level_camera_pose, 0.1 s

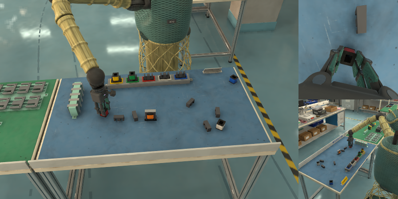R -289 986 941, -1 100 -1, -40 -1 -92, 36. Base. Camera 1027, -3 70 71, 100 4 0
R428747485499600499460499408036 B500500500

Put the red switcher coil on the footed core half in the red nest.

R428745485499600499460499408031
